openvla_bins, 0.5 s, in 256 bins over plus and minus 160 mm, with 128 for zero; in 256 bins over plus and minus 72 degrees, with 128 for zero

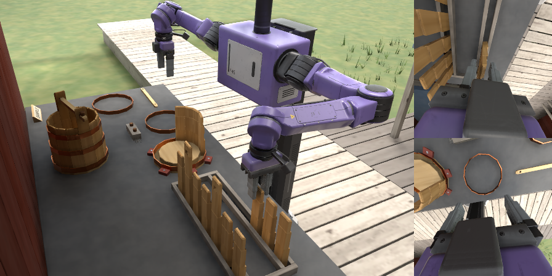R -170 -282 1489, -2 85 52, -43 -48 76, 94. L 140 144 988, -1 85 52, 90 -22 37, 30. Base. Camera 1595, 1 -85 -52

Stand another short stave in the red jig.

128 128 128 128 128 128 255 128 119 122 128 128 128 0 128 128 128
